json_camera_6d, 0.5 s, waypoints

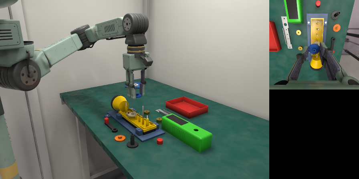R 9 10 755, 2 95 31, -84 19 -50, 34. Base. Camera 376, -2 -95 -31
{"arm": {"position": [0.009, 0.010, 0.755], "rotation": [0.537, 0.249, -0.806, -0.844, 0.185, -0.504], "gripper": 0.034}, "base": [0.000, 0.000, 0.000]}

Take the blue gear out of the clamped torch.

{"arm": {"position": [0.039, 0.009, 0.860], "rotation": [0.537, 0.251, -0.805, -0.843, 0.184, -0.505], "gripper": 0.025}, "base": [0.000, 0.000, 0.000]}
